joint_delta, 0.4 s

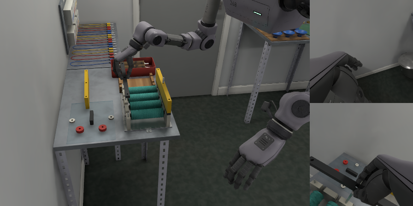R joints -12 15 121 10 -68 27, 433 -310 192, 9 21 -97, 97 -26 4, 12, tips 15 30 124, 21 57 126, 5 57 125, -12 56 121, -30 55 109. L joints -39 62 132 17 -50 51, 355 387 235, 0 0 -100, -100 0 0, 96, tips 15 12 123, 26 -105 124, 5 -106 125, -16 -106 122, -40 -102 103. Torso joints 668. Base. Camera 840 729 836, -39 -71 -58, -88 47 2

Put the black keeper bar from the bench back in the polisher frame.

R498495488497513495488t504536484i498476489m500494497r500496498l497498500 B500500500
